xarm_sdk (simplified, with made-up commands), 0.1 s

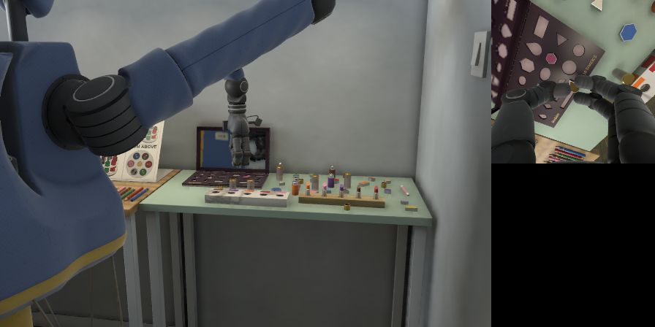R 735 -124 74, 0 -1 -100, -69 -72 1, 3, tips 0 -15 158, 15 11 161, -15 11 160. Base. Camera -599 -966 459, 83 51 -24, 52 -86 -1
arm.set_servo_cartesian([735.4, -123.8, 73.9, 179.4, -0.2, -44.0])
arm.set_gripper_position(18)
arm.move_thumb(0.0, -14.6, 158.5)
arm.move_index(15.2, 10.9, 160.7)
arm.move_middle(-15.2, 11.2, 159.8)
base.move(0.0, 0.0, 0.0)

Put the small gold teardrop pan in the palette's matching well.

arm.set_servo_cartesian([723.0, -74.6, 73.5, 179.3, 0.3, -35.0])
arm.set_gripper_position(1)
arm.move_thumb(0.0, -12.9, 157.8)
arm.move_index(15.2, 9.3, 159.7)
arm.move_middle(-15.2, 10.3, 159.2)
base.move(0.1, -0.1, 0.0)
